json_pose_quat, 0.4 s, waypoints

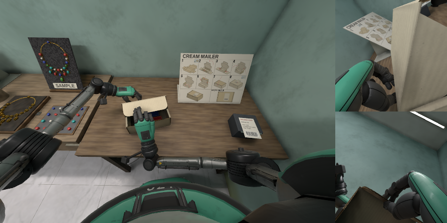R 423 80 175, 99 14 -2, 2 -1 100, 0, tips 18 39 124, 27 52 126, 8 53 124, -10 43 56, -22 42 51. L 573 119 65, 2 -30 -95, -22 93 -29, 12, tips 15 -33 124, 23 -60 125, 6 -61 126, -10 -40 66, -21 -39 60. Base. Head -7 49. Camera 105 -10 571, 60 -8 -79, -12 -99 1
{"right": {"position": [0.423, 0.080, 0.175], "rotation": [0.456, 0.472, 0.537, 0.530], "gripper": 0.000, "thumb": [0.018, 0.039, 0.124], "index": [0.027, 0.052, 0.126], "middle": [0.008, 0.053, 0.124], "ring": [-0.010, 0.043, 0.056], "little": [-0.022, 0.042, 0.051]}, "left": {"position": [0.573, 0.119, 0.065], "rotation": [0.009, 0.112, -0.982, 0.150], "gripper": 0.012, "thumb": [0.015, -0.033, 0.124], "index": [0.023, -0.060, 0.125], "middle": [0.006, -0.061, 0.126], "ring": [-0.010, -0.040, 0.066], "little": [-0.021, -0.039, 0.060]}, "base": [0.000, 0.000, 0.000], "head": [-0.117, 0.850]}

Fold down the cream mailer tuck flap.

{"right": {"position": [0.425, 0.082, 0.151], "rotation": [0.403, 0.512, 0.593, 0.474], "gripper": 0.004, "thumb": [0.015, 0.036, 0.124], "index": [0.024, 0.055, 0.125], "middle": [0.006, 0.056, 0.124], "little": [-0.022, 0.042, 0.050]}, "left": {"position": [0.572, 0.118, 0.065], "rotation": [0.010, 0.110, -0.982, 0.151], "gripper": 0.013, "index": [0.024, -0.060, 0.125], "ring": [-0.010, -0.040, 0.065], "little": [-0.021, -0.039, 0.059]}, "head": [-0.118, 0.849]}
